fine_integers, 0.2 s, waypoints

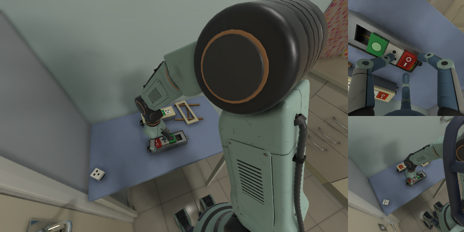R 382 112 66, 0 -1 -100, 7 100 -1, 57, tips 0 -36 146, 32 18 146, -32 18 146. Base. Camera 45 178 630, 60 -27 -76, -42 -91 0
38243,11221,6632,1111,31365,-97,5680,0,-3633,14637,3167,1818,14639,-3164,1789,14615,0,0,0

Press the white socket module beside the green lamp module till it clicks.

38207,11368,5490,1099,31368,-55,5708,0,-3640,14633,3121,1817,14633,-3152,1790,14610,2,-4,0
